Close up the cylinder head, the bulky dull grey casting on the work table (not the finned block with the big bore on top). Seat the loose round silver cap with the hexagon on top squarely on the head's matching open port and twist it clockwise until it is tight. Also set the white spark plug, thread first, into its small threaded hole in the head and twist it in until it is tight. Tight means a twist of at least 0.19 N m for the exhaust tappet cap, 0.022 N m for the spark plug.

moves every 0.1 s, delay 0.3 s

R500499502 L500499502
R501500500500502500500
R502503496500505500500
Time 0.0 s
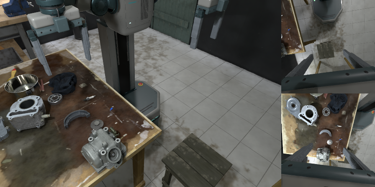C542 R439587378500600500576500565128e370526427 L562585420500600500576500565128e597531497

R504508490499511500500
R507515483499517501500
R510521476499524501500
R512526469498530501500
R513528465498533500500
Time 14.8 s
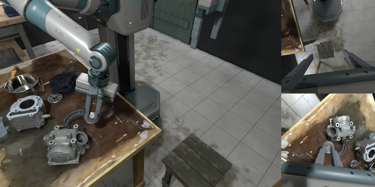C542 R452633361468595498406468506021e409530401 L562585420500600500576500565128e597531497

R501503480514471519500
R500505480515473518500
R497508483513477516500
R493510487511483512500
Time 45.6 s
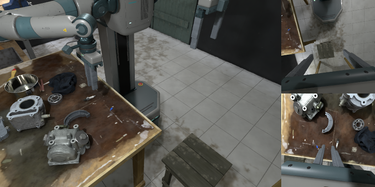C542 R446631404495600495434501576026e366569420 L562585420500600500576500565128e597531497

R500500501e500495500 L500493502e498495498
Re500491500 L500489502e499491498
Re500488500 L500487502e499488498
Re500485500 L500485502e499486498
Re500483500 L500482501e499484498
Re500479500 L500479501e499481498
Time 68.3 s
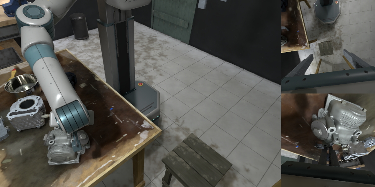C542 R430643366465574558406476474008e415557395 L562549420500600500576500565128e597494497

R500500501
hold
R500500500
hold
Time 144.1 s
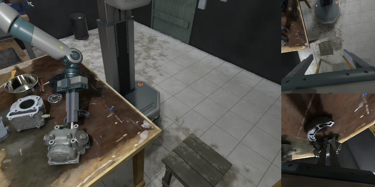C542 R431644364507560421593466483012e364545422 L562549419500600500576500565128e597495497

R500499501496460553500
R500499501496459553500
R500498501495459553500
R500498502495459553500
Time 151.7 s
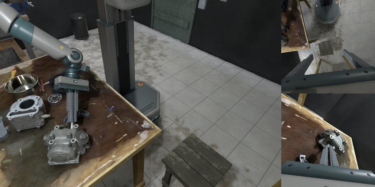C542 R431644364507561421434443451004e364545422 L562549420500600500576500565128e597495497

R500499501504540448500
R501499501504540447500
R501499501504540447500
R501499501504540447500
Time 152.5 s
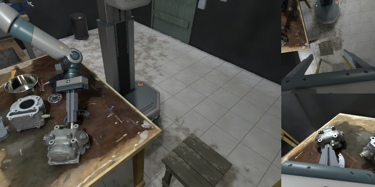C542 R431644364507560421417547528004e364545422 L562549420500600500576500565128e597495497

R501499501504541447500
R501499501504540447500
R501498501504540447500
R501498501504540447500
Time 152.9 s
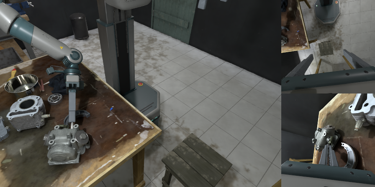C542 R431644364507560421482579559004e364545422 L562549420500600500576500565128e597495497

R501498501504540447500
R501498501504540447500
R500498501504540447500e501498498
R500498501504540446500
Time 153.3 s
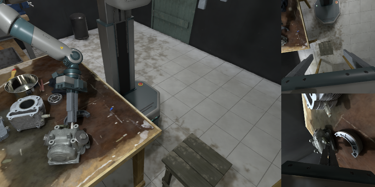C542 R431644364507560421559562552004e364546423 L562549420500600500576500565128e597495497

R500498500505540446500
R500498500504540447500
R500498500504538450500
R500498500502527465500
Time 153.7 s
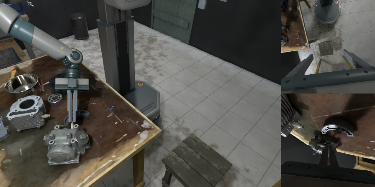C542 R431644364507560421599505513004e364545422 L562549420500600500576500565128e597495497

R500498500501514482500
hold
hold
hold
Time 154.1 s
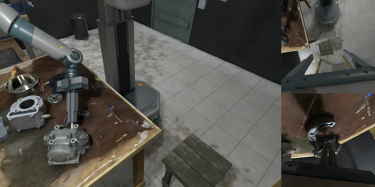C542 R431644364507561421589461478004e364545422 L562549420500600500576500565128e597495497

R500498501500499501510
R500497502499496505508
R500498502498485520500
R500499502497472536500
R500499501496464548500
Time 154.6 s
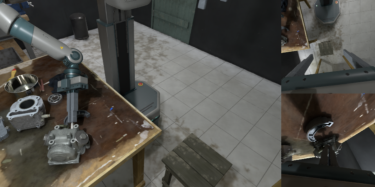C542 R431644364507561421589460477014e364545422 L562549420500600500576500565128e597495497

R500498501495460552500
R500499502495460553500
R500499502496460553500
R500499501496460553500
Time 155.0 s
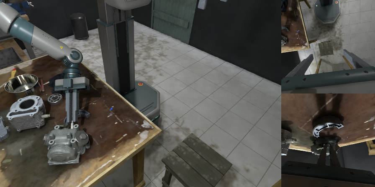C542 R431644364507561421600501510012e364545422 L562549420500600500576500565128e597495497

R500498501496460553500
R499498501495460553500
R500499502495460553500
R500498501495459553500
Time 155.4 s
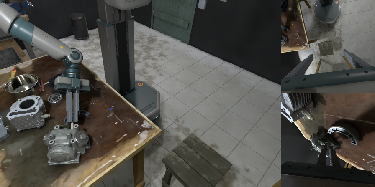C542 R431644364507561421564558550012e364545422 L562549420500600500576500565128e597495497

R500499501496459553500
R500498501496460553500
R500499502495460553500
R500498501495460553500
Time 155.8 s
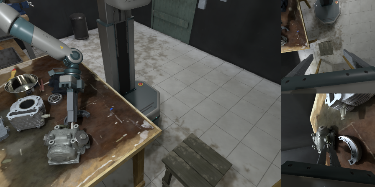C542 R431644364507560421488579559012e364545422 L562549420500600500576500565128e597495497

R500499501495459553500
R500499501496459553500
R500499502496460553500
R500498501495460553500
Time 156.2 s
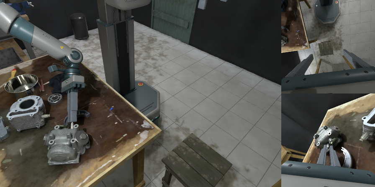C542 R431644364507560421420551532012e364545422 L562549420500600500576500565128e597495497

R500498501495460553500
R500498501496459553500
R500499502496462550488
R500499501497474534500
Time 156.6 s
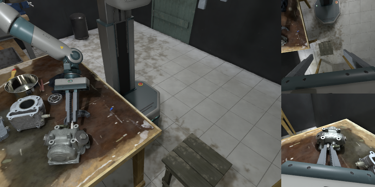C542 R431644364507560421402490484012e364545422 L562549420500600500576500565128e597495497

R500498501499490513500
R500498501501510486500
R500498501503526465500
R500499501504536452500
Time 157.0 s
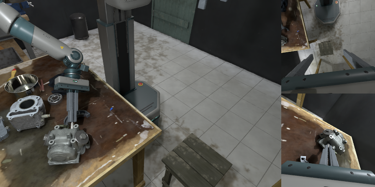C542 R431644364507560420433443452004e365545422 L562549420500600500576500565128e597495497

R500499501504539448500
R500499501504540447500
R500499501504540447500
R500499501504541447500
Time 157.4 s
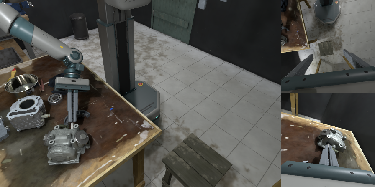C542 R431644364507561421406478475004e364544422 L562549420500600500576500565128e597495497

R500499501504540447500
R500499501504540447500
R500499501505540447500
R500499501505540447500
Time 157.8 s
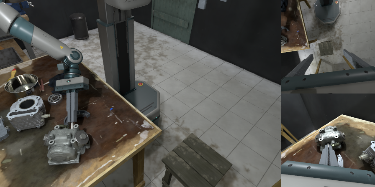C542 R431644364507560421411540523004e364545422 L562549420500600500576500565128e597495497

R500499501504540447500
R501499501505541447500
R501498501505541447500
R501498501505541447500
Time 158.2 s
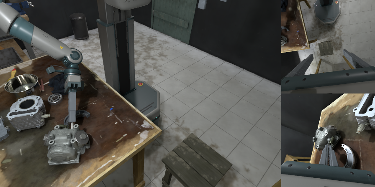C542 R431644364507560421472578556004e364545422 L562549420500600500576500565128e597495497

R501498501504540447500
R500498501504540447500
R500498501504540447500
R500498500504540447500
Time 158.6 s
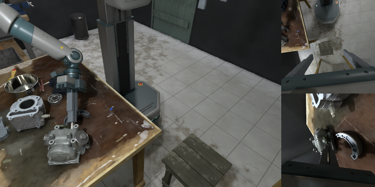C542 R431644364506561421551566555004e364545422 L562549420500600500576500565128e597495497

R500498500504540447500
R500498500504540447500
R500498500503538450500
R500498500502527465500
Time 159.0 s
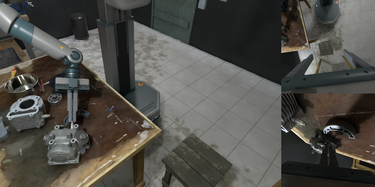C542 R431644364507561421597514519004e364545423 L562549420500600500576500565128e597495497

R500498501501514482500
hold
hold
hold
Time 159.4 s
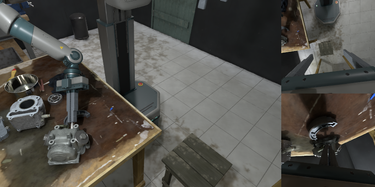C542 R431644364507561421591464481004e364546423 L562549420500600500576500565128e597495497

R500498501499499501510
R500498501499496505508
R500499501498485519500
R500500501497473536500
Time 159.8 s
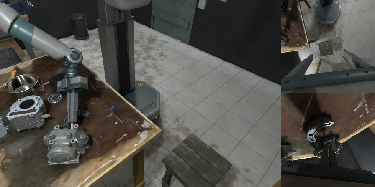C542 R431644364507561421589460477006e364545423 L562549420500600500576500565128e597495497

R500499501496464548500
R500499502496461552500
R500498502496460553500
R500499502496460553500
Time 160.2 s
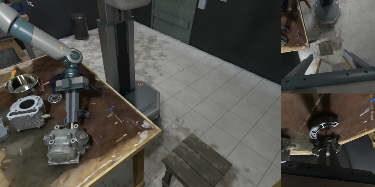C542 R431644364507560421597478492012e364545423 L562549420500600500576500565128e597495497

R500499501495460553500
R500498501495460553500
R500499501495459553500
R500499501496460553500
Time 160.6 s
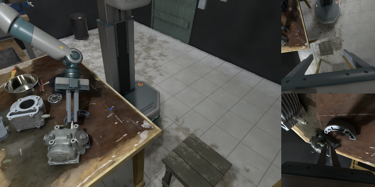C542 R431644364507561421584540538012e364545422 L562549420500600500576500565128e597495497

R500498501496460553500
R500498501496460553500
R500499502495459553500
R500499501495459553500
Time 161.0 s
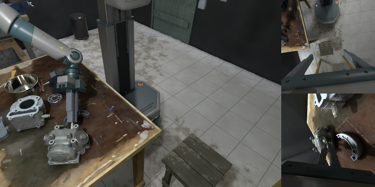C542 R431644364507561421508579561012e364545422 L562549420500600500576500565128e597495497

R500498501495460553500
R500498501496460553500
R500499502496460553500
R501498501496459553500
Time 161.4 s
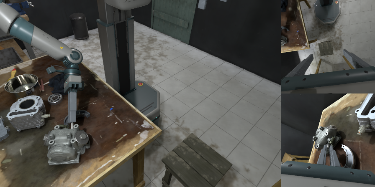C542 R431644364507560421433562541012e364545422 L562549420500600500576500565128e597495497

R501499501495459553500
R500499501495459553500
R500499502495460553500
R500498501496462549488
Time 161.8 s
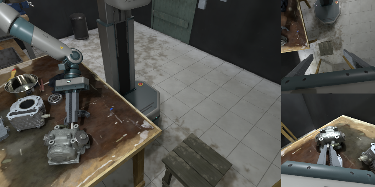C542 R431644364507561421401514502012e364545422 L562549420500600500576500565128e597495497

R500498501497474534500
R500499501499490513500
R500499501501511486500
R500499501503527465500
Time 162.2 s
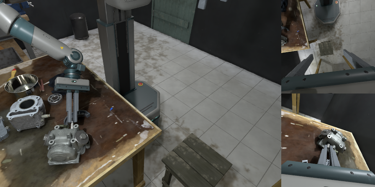C542 R431644364507560421422453458005e364545422 L562549420500600500576500565128e597495497

R500499501504536452500
R500499501504539448500
R500499501504540448500
R500499501505540447500
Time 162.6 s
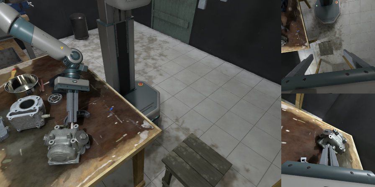C542 R431644364507560421414464465004e364545422 L562549420500600500576500565128e597495497

R500499501505540447500
R500499501505540447500
R500499501505541447500
R500499501504541447500
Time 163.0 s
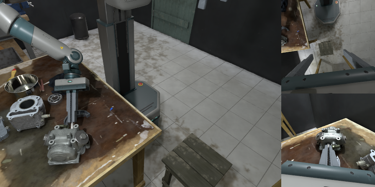C542 R431644364507560421404526511004e364545422 L562549420500600500576500565128e597495497

R501499501504541447500
R501499501504540447500
R501499501504540447500
R501498501505540447500
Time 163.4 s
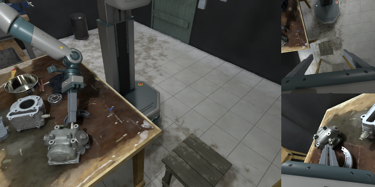C542 R431644364507560421454573551004e364545422 L562549420500600500576500565128e597495497

R501498501505540447500
R500498501505540447500
R500498501504540447500
R500498501504540447500e502499498
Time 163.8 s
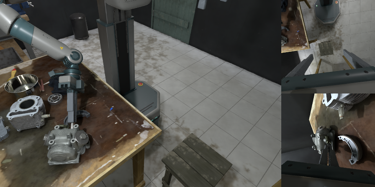C542 R431644364507560420523577560004e364546423 L562549420500600500576500565128e597495497

R500498500504540447500
R500498500504540447500
R500498500504541447500
R500498500504538450500
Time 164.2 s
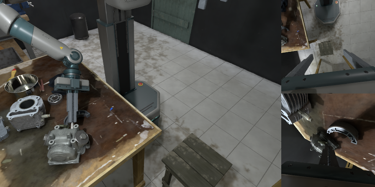C542 R431644364507560421591529530004e364545422 L562549420500600500576500565128e597495497

R500498500503527465500
hold
R500498501500504495500
hold
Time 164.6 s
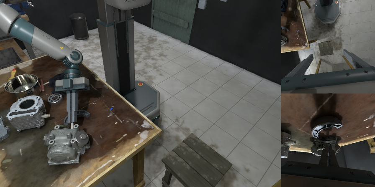C542 R431644364507561421593468484004e364545422 L562549420500600500576500565128e597495497

hold
R500498501500499501510
R500498501499497504508
R500498501498485520500
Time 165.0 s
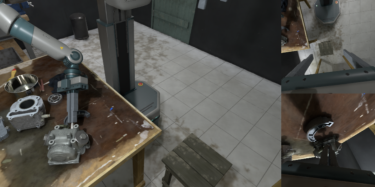C542 R431644364507561421589460477004e364545422 L562549420500600500576500565128e597495497

R500499501497472537500
R500499501496462549500
R499499501495459553500
R500499502495459554500
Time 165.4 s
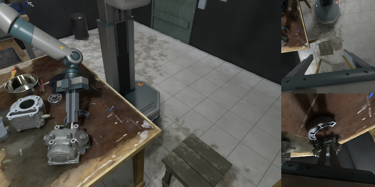C542 R431644363507561421597479492012e364545422 L562549420500600500576500565128e597495497

R500499501495459555500
R500499502495459555500
R500499501495458555500
R500498501495458555500
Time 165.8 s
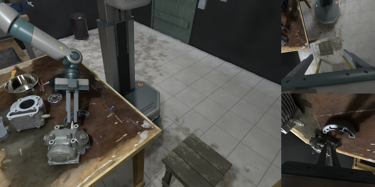C542 R431644363507560421582542539012e364545422 L562549420500600500576500565128e597495497

R500498501496459555500
R500499502496459555500
R500499501495459555500
R500498501495458554500
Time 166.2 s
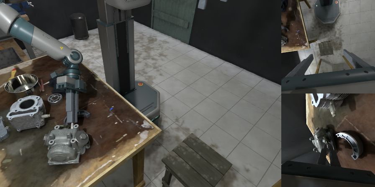C542 R431644363507560421512578561012e364545422 L562549420500600500576500565128e597495497

R500498501495458554500
R500498501496458555500
R500499501495458555500
R500499501495458555500
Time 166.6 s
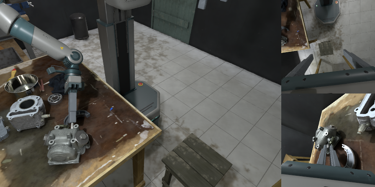C542 R431644363507560421443568547012e364545422 L562549420500600500576500565128e597495497

R500499502495459554500
R500499502495459554500
R500498501496459554500
R500498501496458555500
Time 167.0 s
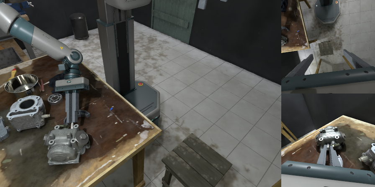C542 R431644363507560421400506496012e365545422 L562549420500600500576500565128e597495497

R500498501496461552487
R500499502497473536500
R500499501498489514500
R500499501501510486500
